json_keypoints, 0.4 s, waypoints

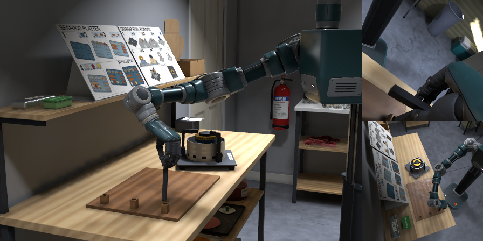R 548 9 991, 4 6 -100, -91 42 -1, 7, tips 15 36 124, 22 57 126, 5 58 126, -12 51 122, -28 53 109. Base. Camera 590 1384 1390, -6 -98 -19, -100 6 0
{"arm": {"points": [543.6, 1.7, 1110.5, 560.5, 3.8, 990.9, 536.2, 15.1, 990.7], "thumb": [14.8, 35.6, 124.4], "index": [21.7, 56.9, 126.2], "middle": [4.5, 58.0, 125.6], "ring": [-12.4, 50.6, 121.6], "little": [-27.8, 53.0, 109.4]}, "base": [0.0, 0.0, 0.000]}

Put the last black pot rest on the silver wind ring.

{"arm": {"points": [543.4, 2.5, 1112.5, 556.9, 6.0, 992.9, 538.8, 14.5, 992.7], "thumb": [16.8, 54.9, 117.3], "index": [20.3, 43.5, 121.2], "middle": [3.8, 51.2, 123.3], "little": [-27.9, 52.9, 109.4]}}
